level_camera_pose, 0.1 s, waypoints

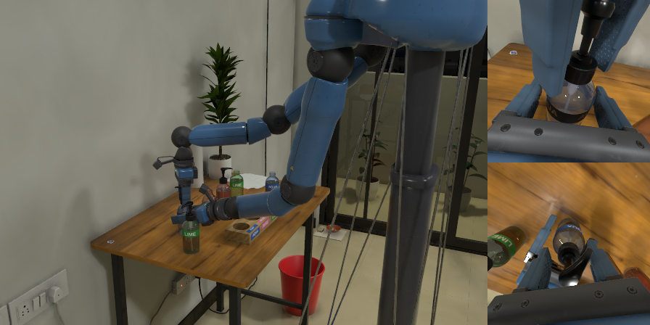R -201 622 1557, 0 100 0, -29 0 96, 56. L -213 683 1563, -86 30 41, 43 0 90, 78. Base. Camera 1500, 0 30 95, 100 -1 0
R450656639500600500471500596056 L447671641414530541543500590078 B500500500

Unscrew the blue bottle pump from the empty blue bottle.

R450655640500600500471500596016 L447671641414529541543500590038
